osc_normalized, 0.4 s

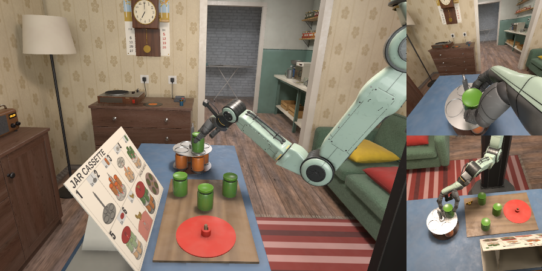R 615 -397 171, 63 -15 -76, -24 -97 0, 49, tips 20 22 148, 31 88 150, 7 91 150, -13 52 68. Base. Camera 599 692 563, 0 -94 -33, -100 -1 2

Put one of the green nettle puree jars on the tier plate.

[0.000, -0.001, -0.025, 0.000, 0.000, 0.000, 0.41, 0.000, 0.000, 0.000, 0.000, 0.000, 0.000, 0.000, 0.000, 0.000, 0.000, 0.000, 0.000, 0.000, 0.000, 0.000]
